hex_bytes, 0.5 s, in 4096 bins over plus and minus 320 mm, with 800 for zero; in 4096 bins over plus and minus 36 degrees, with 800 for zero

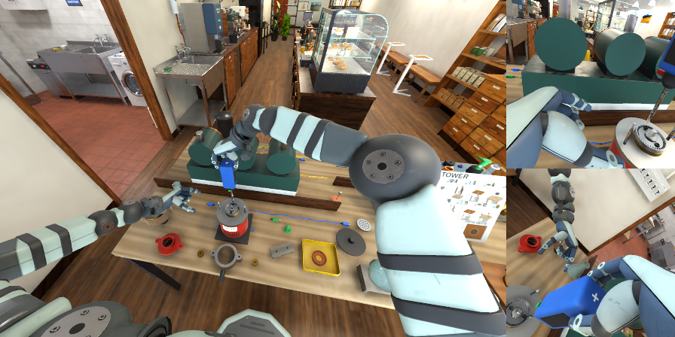R -87 394 397, 1 100 -3, -97 2 25, 36, tips 7 11 104, 19 59 105, 5 60 104, -8 32 49. L -219 550 374, 86 50 -1, 0 -1 -100, 49, tips 13 2 105, 13 -81 106, 5 -37 62, -9 -34 55. Base. Head 10 45. Camera 1565, 0 71 71, 100 0 0

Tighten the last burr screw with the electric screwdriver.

8197FD7FD800800800BD680080080080080080080080080080080080080080080080080080064C800800800800800800800800800800800800800800800800800
